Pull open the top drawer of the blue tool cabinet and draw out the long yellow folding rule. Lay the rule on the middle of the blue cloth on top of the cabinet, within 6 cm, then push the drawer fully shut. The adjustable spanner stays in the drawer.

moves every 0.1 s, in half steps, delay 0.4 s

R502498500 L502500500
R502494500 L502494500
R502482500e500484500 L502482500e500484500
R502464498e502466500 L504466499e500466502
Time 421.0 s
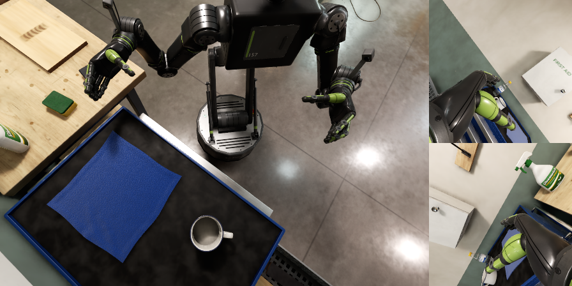C569 R439614335542486410411514456096t515488623i521606624m504606625r487607622l472604602e459688413 L576610313407491464463513592096t515512623i521394624m504394625r487393622l472396602e641685378

R504450499e498454500 L504452499e500454500
R504444501e490450497 L504446499e499450490
R502450500e492454499 L502450500e501454494
R502454500e498456500 L502456500e500456498
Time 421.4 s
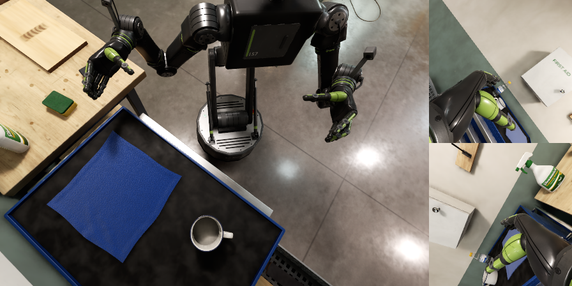C569 R439611335542486410411514456096t515488623i521606624m504606625r487607622l472604602e458686413 L576607313407491464463513592096t515512623i521394624m504394625r487393622l472396602e641684377

R502456500e500458500 L502458500e500458500
R504456501e500458500 L504458501e500458500
R502458500e502460500 L504460501e500460502
R502460500e506462501 L502462500e499462504
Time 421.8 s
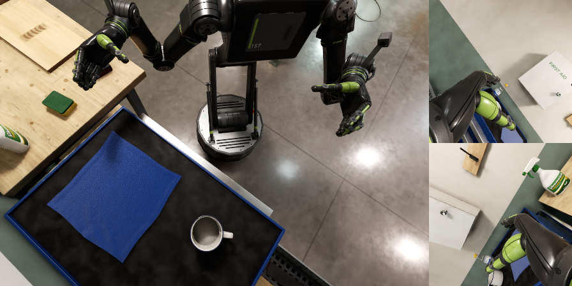C569 R439600334542486410411514456096t515488623i521606624m504606625r487607622l472604602e457676413 L576597313407491464463513592096t515512623i521394624m504394625r487393622l472396602e641673376

R502468500e514468504 L502468502e500466512
R504484501e516482504 L502484502e500480512
hold
hold
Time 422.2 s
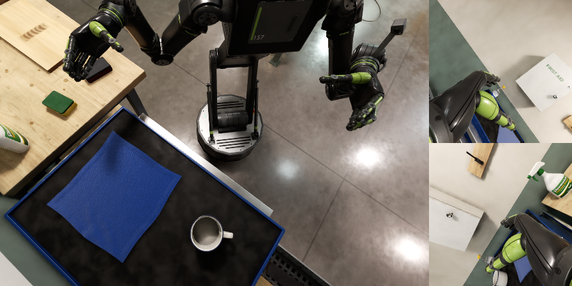C569 R439591334542486410411514456096t515488623i521606624m504606625r487607622l472604602e457667413 L576588313407491464463513592096t515512623i521394624m504394625r487393622l472396602e641664376

R502496502
L502496500
Lt500497501i500503501m500503500r500504500l500502501
L501512494503504504500t500489501i500512501m500512500r500512500l500509505
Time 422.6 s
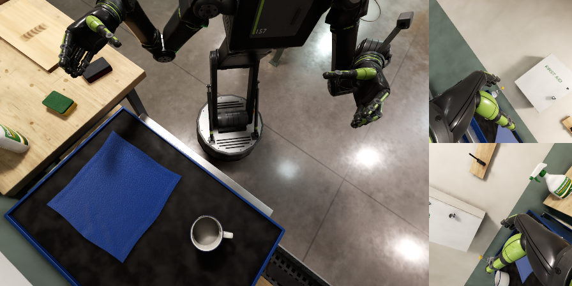C569 R439589334542486410411514456096t515488623i521606624m504606625r487607622l472604602e459663413 L576585313407491464463513592096t515512623i521394624m504394625r487393622l472396602e641660378

L496534487509508509500t500488501m500512500r500512500l500508504
L490562481516512516500t500487500i500512500m500512500r500512500l500507503
L485582476525518521500t500489500i500510500m500511500r500511500l501510503
L481598475533522526500i500504500m500503500r500507500l500505502
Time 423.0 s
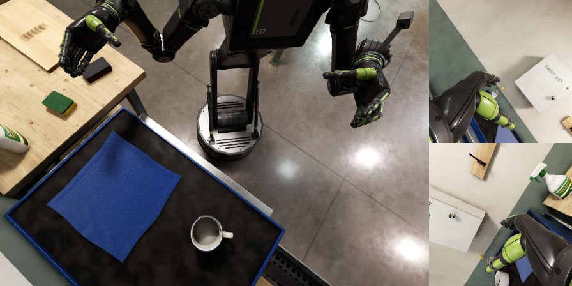C569 R439589334542486410411514456096t515488623i521606624m504606625r487607622l472604602e459663413 L576585313407491464463513592096t515511624i521396625m504395625r488395622l472397603e641660378

L481604475539522529500t500496500i500501500m500502500r500502500l500502501
L483606476543518530500t500490500i500503500m500502500r500502500l499499499
L483606476544516530500t501477498i500512500m500507500e500510532
L483606476546514530500t500499500i500501500m500501500e497508524
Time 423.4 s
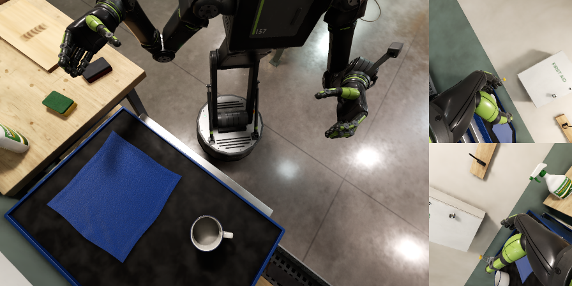C569 R439589334542486410411514456096t515488623i521606624m504606625r487607622l472604602e459663413 L573600309405483473473495596068t515495624i521412626m504411625r488411622l473412609e639665386

L485606474549512529500t500508500i500499500m500501500
L486602472551508527500
L486598470551502525500
L486598466553496525500
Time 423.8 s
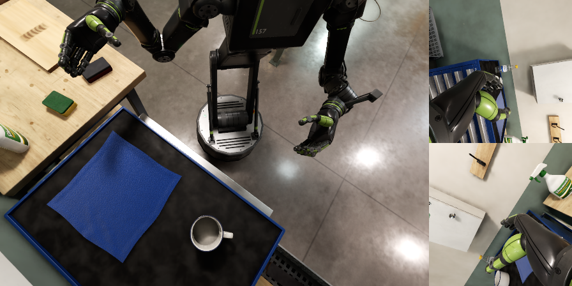C569 R439589334542486410411514456096t515488623i521606624m504606625r487607622l472604602e459663413 L569622303407469478491461592047t516479624i521419626m504415625r488414622l472412609e638668395

L485596464553494525500
L483592457551488523500e470504484
L482588451551484523500e486494470
L481578445548480520500e487490458
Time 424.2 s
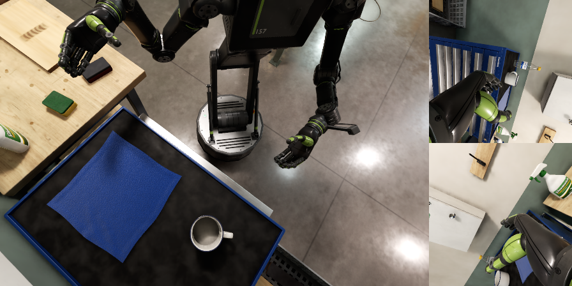C569 R439589334542486410411514456096t515488623i521606624m504606625r487607622l472604602e459663413 L566644296414461468506430571062t515491624i521415626m504414625r488414622l472412609e634670397

L477568443542480520500e463494457
L476550450532484514500e448498467
L476530465521488509500e451498475
L486514482512492504500
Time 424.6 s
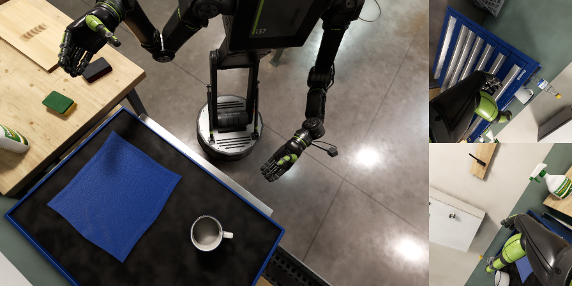C569 R439589334542486410411514457096t515488623i521606624m504606625r487607622l472604602e459663413 L562664286425462446516410541062t515492624i521415626m504414625r488414622l472412609e627671394

hold
L504498501
hold
hold
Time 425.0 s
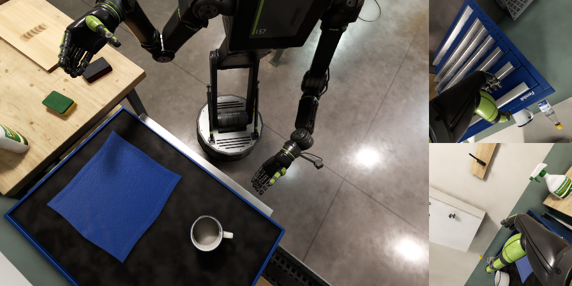C569 R439589334542486410411514457096t515488623i521606624m504606625r487607622l472604602e459663413 L557674275435468431521405524062t515492624i521415626m504414625r488414622l472412609e619670387

hold
hold
hold
hold
L504496501
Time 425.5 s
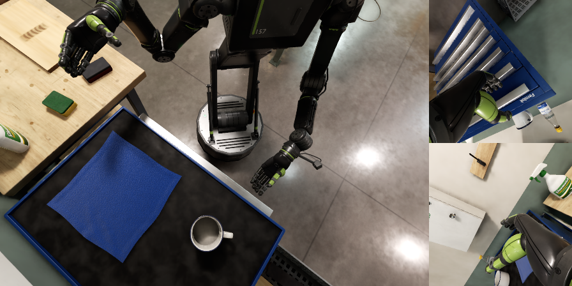C569 R439589334542486410411514456096t515488623i521606624m504606625r487607622l472604602e459663413 L557674275436469430521405523062t515492624i521415626m504414625r488414622l472412609e618670386

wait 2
L502498502
hold
Rt500509501i500491501m500491500r500491500l500493504 L500498498t500495500i500504500m500505500r500505500l500506500
Rt500512501i500488501m500488500r500488500l500491505 L494496485
Rt500512501i500486501m500488500r500488500l500491504 L486494472t500495500i500504500m500505500r500505500l500506500
Rt500512500i500489500m500488500r500488500l501490504 L480494465t500496500i500505500m500505500r500505500l500506500
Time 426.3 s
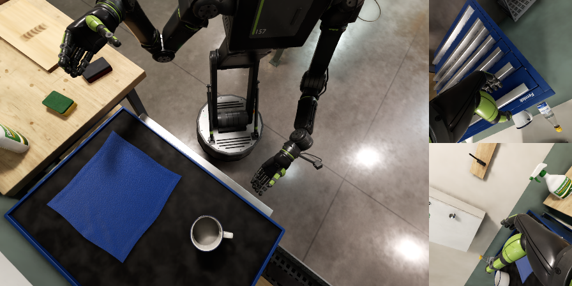C569 R439589334542486410411514456096t515488623i521606624m504606625r487607622l472604602e459663413 L557673275436469430521405523062t515492624i521415626m504414625r488414622l472412609e618670386

Rt500506500i500499500m500497500r500494500 L481494463t500496500i500505500m500505500r500505500l500506500
Rt500515500i500494500m500496500r500494500 L478496467t500496500i500505500m500505500r500505500l500506500
Rt500504500i500496500m500495500r500496500l500496501 L481498473t500496500i500506500m500505500r500505500l500506500
Ri500496500m500495500r500496500 L483496478t500496500i500506500m500505500r500505500l500506500e492482471
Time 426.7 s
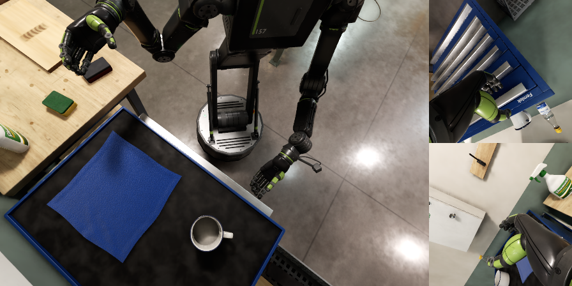C569 R439589334542486410411514456078t515500624i521592626m504594625r488594622l472595607e459663413 L555673271436469430521405523053t515487624i521419626m504420625r488419622l472419609e616669383

Rt500501500m500499500 L488496482t500496500i500506500m500505500r500505500l500506500e502484472
Rt501515499i500493500m500497500 L495496491t500496500i500506500m500505500r500505500l500505500e506488483
Rt500503500i500499500m500499500 L500494498t499495500i500506500m500505500r500505500l500505500e507494491
Rt500496500m500498500 L502490502t499495500i500506500m500505500r500505500l500505500
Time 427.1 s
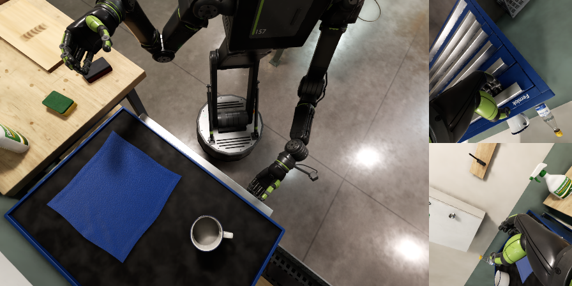C569 R439589334542486410411514457060t515511625i521585626m504587625r488586622l473588609e459663413 L551673264436469430521405523042t515482624i521426626m504426625r488426622l472427609e612666376

L502492502t500495500i500506500m500505500r500505500l501505500
L502492502t500495500i500506500m500505500r500505500l501500500
L505490505t500495500i500507500m500505500r500505500
L512492514t500495500i500507500m500505500r500505500
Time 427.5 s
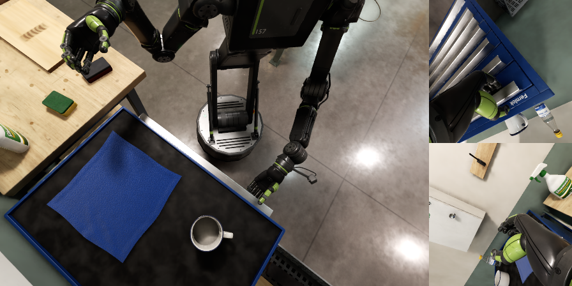C569 R439589334542486410411514456051t515518624i521582626m504585625r488585622l473587610e459663413 L549672262436469430521405523030t515478625i521434626m504432625r488432622l472433609e613663372

L517494522t500495500i500503500m500505500r500505500l500501500
L521494527t500495500i500503499m500505500r500501500l500501500
L526494534t500495500m500506500
L534496545500502500500t500495500m500501499
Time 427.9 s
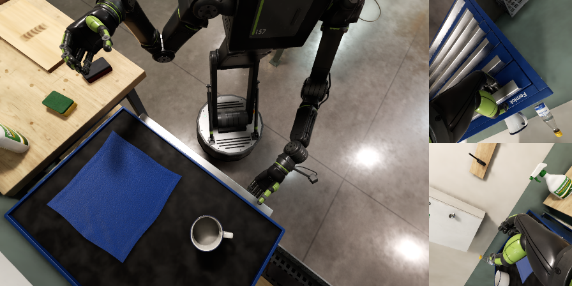C569 R439589334542486410411514456059t515510624i521584626m504585625r488585622l473587610e459663413 L550671262435469430521405523018t515472625i521439626m504438626r488438622l472431609e613663372

R505494511 L545496558t500495500i499507498
L559496572502504500500t500495500
L564496581500504500500t500495499
L567496585500504500500t501489495i499512496m500505498r500507497l500501500
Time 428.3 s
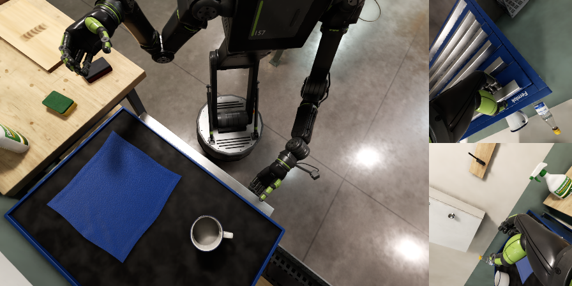C569 R439589333542486410411515457059t515510624i521584626m504584625r488585622l473587610e459663413 L552671266436468430521405524013t515466625i522435627m504440627r487433624l473431609e615666376

L569496586t503475488i499520493m500509496r501509497l500502500
R502498500 L571496588t505463479i499526489m500512494r501510496l500503500
L571496588500504500500i499523491m501509496
L573496588m501507497l501504499
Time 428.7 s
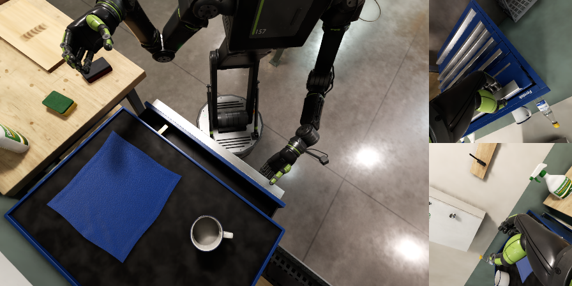C569 R439589335542486410411514456059t515510624i521584626m504584625r488585622l473587610e459663413 L564671281435469431522405523009t515462625i521437627m504441626r487434624l472432609e625670389

L573496590r501507498
L571496590500502500500
L571496586500504500500
L568496582
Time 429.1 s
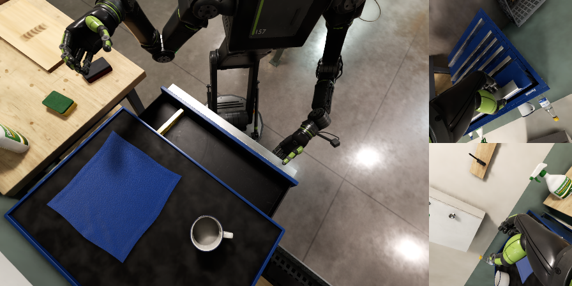C569 R439589334542486410411514456059t515510624i521584626m504584625r488585622l473587610e459663413 L577671299433469433522405522003t514461624i518441625m504445624r487436622l471432609e639670406

L561496573
L547496555502502500500r501509497
L532496534
L518496514
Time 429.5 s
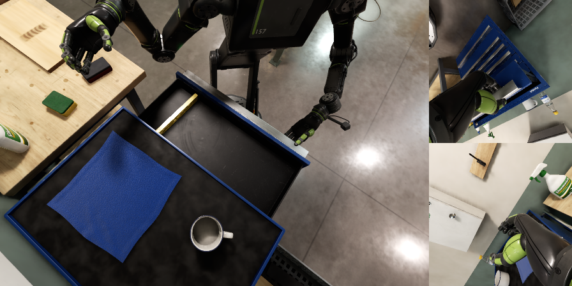C569 R439589334542486410411514456059t515510624i521584626m504584625r488585622l473587610e459663413 L591671317432468434523405522003t514461623i518440625m504445624r487436623l471433609e654663424

hold
hold
hold
hold
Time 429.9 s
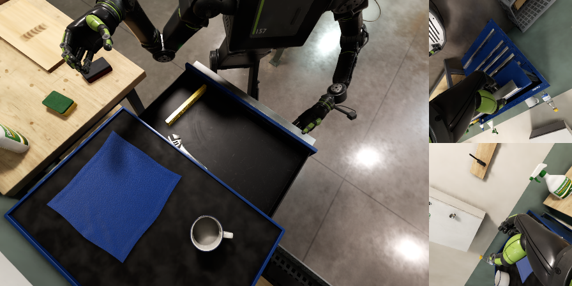C569 R439589335542486410411514456059t515510624i521584626m504584625r488585622l473587610e459663413 L598671328432468434523405522003t514460623i518441625m504445624r487436623l472433609e662654435

hold
R506496501 Lm500506498
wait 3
R510512503503494506500
R518528504510484515500
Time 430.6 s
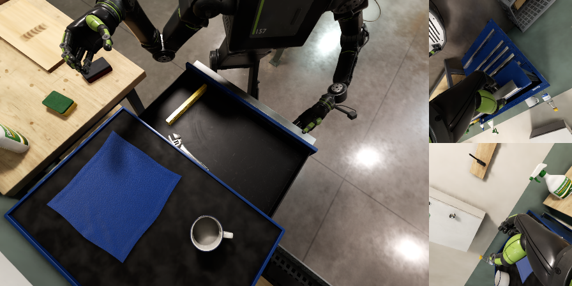C569 R439589335542486410411514456060t515510624i521584626m504584625r488585622l473587610e459663413 L599671328431468435523405522003t514460623i518440625m504445624r487436623l471433609e663653436

R524542503515474526500
R526552499518466535500
R529556496519462539500
R529554494519460541500
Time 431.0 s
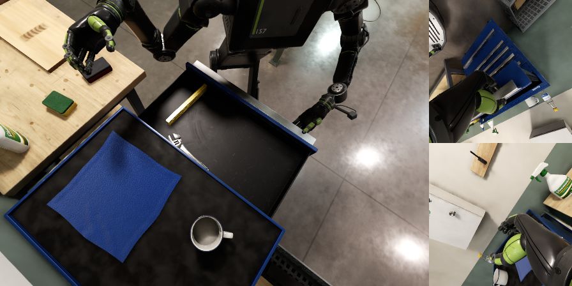C569 R441591335545489411412512454060t515510624i521584626m504584625r488585622l473587610e459663414 L599671328432468435523405522003t514460623i518440625m504445624r487436623l471433609e663653436

R529550494517458541500
R529548494515458540500
R529546496513456540500
R529546498513454540500
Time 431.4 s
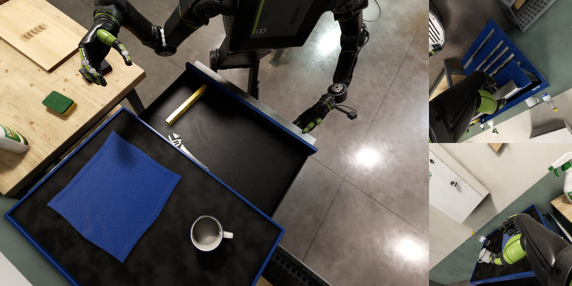C569 R447603335565514425425499434060t515510624i521584626m504584625r488585622l473587610e460662420 L599671328432468435523405522003t514460623i518440625m504445624r487436623l471433609e663653436

R530546500511454538500e470480484
R532548502507452535500e474482482
R533548506506450535500
R535550511506448533500
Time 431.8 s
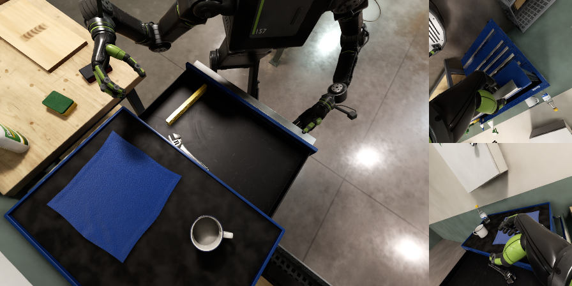C569 R453614335577541452452488413060t515510624i521584626m504584625r488585622l473587610e454657421 L599671328432468435523405522003t514460623i518440625m504445624r487436623l471433609e663653436

R536550515502448529500
R538552519501448524500
R543556526499444522500
R544562532496442518500
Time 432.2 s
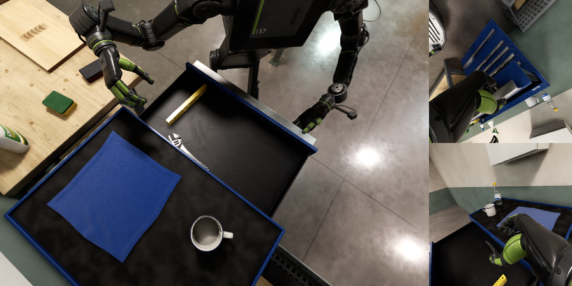C569 R460626337575563483490486402060t515510624i521584626m504584625r488585622l473587610e448653418 L599671328432468435523405522003t514460623i518440625m504445624r487436623l471433609e663653436

R545566538494442513500e496492518
R549572545493442509500e489478535
R548576547492446503500e495482536 Lt507465480m500505498r500509497
R543574544490454497500e511502526
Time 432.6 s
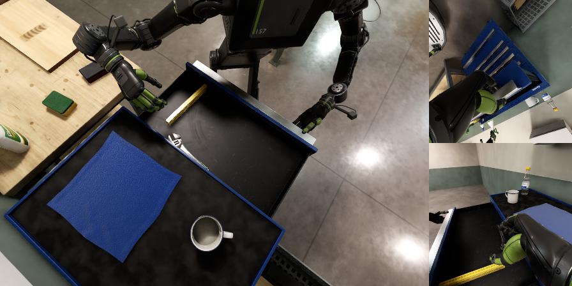C569 R468639343564576512532487406060t515510624i521584626m504584625r488585622l473587610e445651416 L599671328432468435523405522003t514460623i518440625m504445624r487436623l471433609e663653436

R534562533493468495500e516510516
R524544519494480497500e506502513
R511522509e499496508
Re499496504
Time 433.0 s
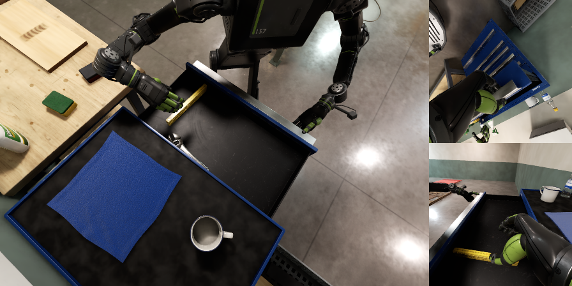C569 R477655353552580531567485428060t515510624i521584626m504584625r488585622l473587610e445648421 L599671328431468435523405522003t514460623i518440625m504445624r487436623l471433609e663653436

hold
hold
R502498498500500500500
hold
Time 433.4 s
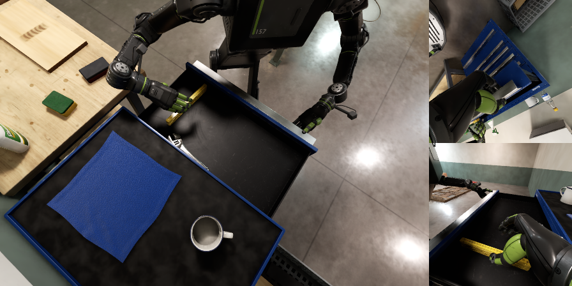C569 R481663357549580535576481437060t515510624i521584626m504584625r488585622l473587610e446649424 L599671328432468435523405523003t514460623i518440625m504445624r486436623l471433609e663653436

R504500501t500506500i500495500m500494500r500494500l500495500
R506514503t500512500i500489500m500488500r500488500l500489500
R509530507i500489500m500488500r500488500
R513544510500500498500t500511500i500488500m500488500r500488500l500491499
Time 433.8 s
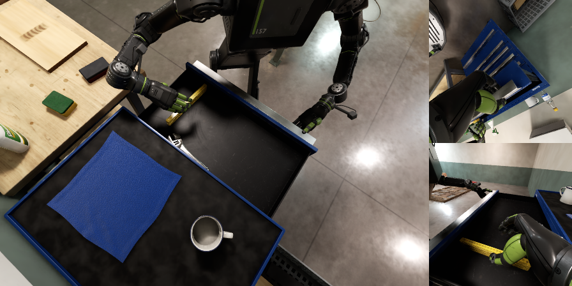C569 R481663357549580535576481437060t515510624i521584626m504584625r488585622l473587610e446649424 L599671328432468435523405523003t514460623i518440625m504445624r486436623l471433609e663653436

R516554514t500510500i500487500m500488500r500488500l500490500
R514550514t500510500i500487500m500488500r500488500l500489500
R513540512t500510500i500493500m500494500r500494500l500489500
R511530509t500504500i500495500m500496500r500496500l500495500
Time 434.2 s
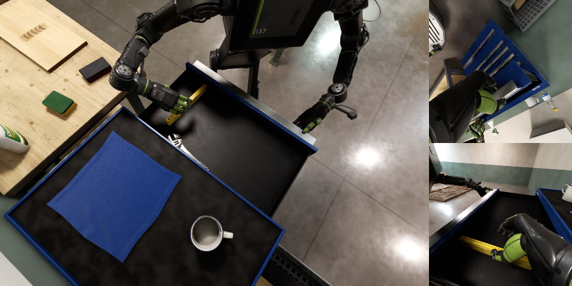C569 R482668358549580535575481437038t515520625i521574626m504573625r488574622l473576610e448650425 L599671328431468435523405523003t514460623i518440625m504445624r486436623l471433609e663653436

R509522509t500504500l500497500
R505512505t500508497i500492497m500497498r500493500l500493500
Rt501517494i499488496m500495498
hold
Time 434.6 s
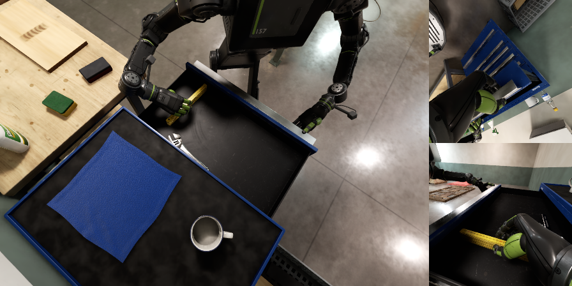C569 R484678361550579535575480437015t515531625i521561626m504561626r488562622l473564609e452652428 L599671328431468435523405523003t514460623i518440625m504445624r486436623l471433609e663653436

Rr500497499
Ri500489496r500496498
Rt501515495
Rt500513496i500490497m500497499
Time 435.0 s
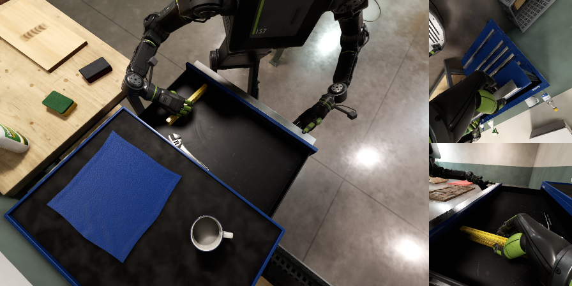C569 R485680362550579535575480437012t516532624i521560626m504559625r487557623l472557610e454653430 L599671328432468435523405523003t514460623i518440625m504445624r486436623l471433609e662653436

Rt500512496i499492497m500498499r501498499
Lt506466481m500504498
R500498498t500511497
R498486488498504500500t500513497
R493470475498512500500t500515495i500490497l500499499
R490450466500526500500t500516495
R490438466500536500500t500514496i500491498r500499499
